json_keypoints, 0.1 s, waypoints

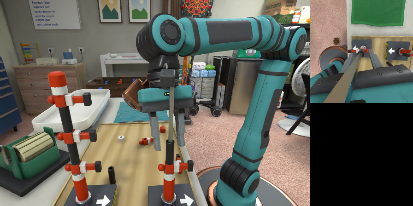R 480 219 210, -2 32 -95, 100 7 0, 44. Camera 572 512 417, -19 -92 -35, -98 20 -1
{"arm": {"points": [482.8, 180.1, 323.4, 448.3, 216.6, 209.8, 512.0, 221.1, 209.9]}}

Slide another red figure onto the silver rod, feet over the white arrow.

{"arm": {"points": [495.3, 151.7, 331.1, 460.7, 187.9, 217.4, 524.4, 192.8, 217.6]}}
